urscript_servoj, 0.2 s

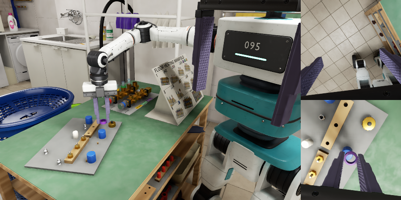R joints 95 65 -109 91 -88 76 -42, 471 -404 889, 0 0 -100, -93 38 0, 29. L joints 115 32 -81 79 -71 115 -127, 474 182 1207, 0 0 -100, 0 -100 0, 128. Torso joints 388. Base. Camera 737 354 1328, -51 -76 -41, -83 55 1
servoj([1.6610, 1.1310, -1.8965, 1.5937, -1.5380, 1.3224, -0.7317]) # right
rq_move(198) # right
servoj([2.0156, 0.5510, -1.4217, 1.3747, -1.2448, 2.0048, -2.2160]) # left
rq_move(0) # left
set_torso([0.388])
set_base([0.000, 0.000, 0.0000])

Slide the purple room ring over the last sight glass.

servoj([1.6832, 1.2807, -1.8885, 1.6574, -1.5522, 1.3625, -0.8500]) # right
rq_move(207) # right
servoj([2.0160, 0.5508, -1.4221, 1.3750, -1.2456, 2.0049, -2.2158]) # left
set_base([0.000, 0.000, 0.0003])
